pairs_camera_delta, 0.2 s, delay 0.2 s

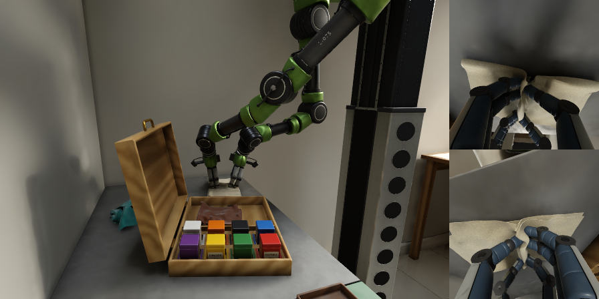R 34 155 1050, -28 96 3, 14 8 -99, 0, tips 0 -8 142, 12 9 144, -12 8 144. L -44 158 1047, 16 98 15, -9 -14 99, 1, tips 0 8 140, 12 -10 143, -12 -9 143. Base. Camera 399, 0 -98 -22

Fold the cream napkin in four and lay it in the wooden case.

R: position x=+0 y=+3 z=+1 rotation rx=+0.2 ry=+0.0 rz=+0.1 thumb thumb_x=+0 thumb_y=+8 thumb_z=-4 index index_x=+0 index_y=-8 index_z=-2 middle middle_x=+0 middle_y=-7 middle_z=-3 | L: position x=+0 y=+4 z=+1 rotation rx=-0.6 ry=+0.1 rz=+0.0 grip=+2 thumb thumb_x=+0 thumb_y=+1 thumb_z=+2 index index_x=+0 index_y=-1 index_z=+2 middle middle_x=+0 middle_y=+0 middle_z=+2 | base forward=+0 left=+0 turn_left=+0.0
